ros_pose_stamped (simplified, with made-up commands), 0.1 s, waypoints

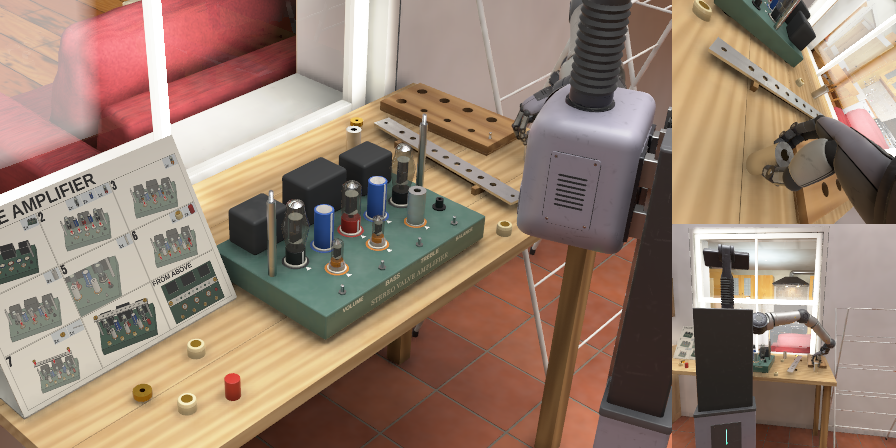R 234 -601 52, 0 0 -100, 87 50 0, 26, tips 13 19 104, 20 57 105, 5 57 105, -8 34 51. Base. Camera -132 1366 1080, 32 -78 -54, -92 -39 2
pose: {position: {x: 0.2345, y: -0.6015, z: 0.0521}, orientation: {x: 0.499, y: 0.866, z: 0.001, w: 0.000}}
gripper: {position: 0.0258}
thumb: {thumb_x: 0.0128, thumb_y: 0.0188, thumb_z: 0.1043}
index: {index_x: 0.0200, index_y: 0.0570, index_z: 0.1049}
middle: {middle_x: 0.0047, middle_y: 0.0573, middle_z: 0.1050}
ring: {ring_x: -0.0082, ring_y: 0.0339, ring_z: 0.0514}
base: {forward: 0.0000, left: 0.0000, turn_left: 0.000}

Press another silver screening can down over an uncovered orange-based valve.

pose: {position: {x: 0.2392, y: -0.5986, z: 0.0602}, orientation: {x: 0.494, y: 0.869, z: 0.001, w: 0.000}}
gripper: {position: 0.0113}
thumb: {thumb_x: 0.0139, thumb_y: 0.0329, thumb_z: 0.1012}
index: {index_x: 0.0190, index_y: 0.0495, index_z: 0.1031}
middle: {middle_x: 0.0045, middle_y: 0.0500, middle_z: 0.1029}
ring: {ring_x: -0.0082, ring_y: 0.0339, ring_z: 0.0488}
base: {forward: 0.0000, left: 0.0001, turn_left: 0.000}
